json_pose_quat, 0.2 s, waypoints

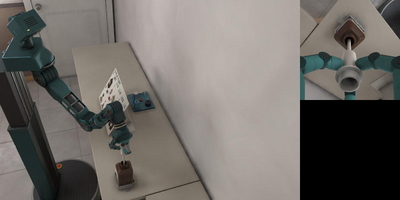R 469 -347 292, 0 0 -100, -43 90 0, 22, tips 0 -20 135, 16 9 136, -16 9 136. Base. Camera 463 -1207 1377, 12 75 -66, 99 -13 3
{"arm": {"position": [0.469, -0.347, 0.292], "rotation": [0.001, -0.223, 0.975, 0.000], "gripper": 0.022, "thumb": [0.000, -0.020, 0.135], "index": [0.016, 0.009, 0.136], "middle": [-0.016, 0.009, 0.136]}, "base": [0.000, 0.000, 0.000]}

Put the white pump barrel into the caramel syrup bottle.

{"arm": {"position": [0.469, -0.347, 0.220], "rotation": [-0.003, -0.228, 0.974, -0.001], "gripper": 0.007, "thumb": [0.000, -0.016, 0.133], "index": [0.010, 0.004, 0.132], "middle": [-0.010, 0.004, 0.132]}}
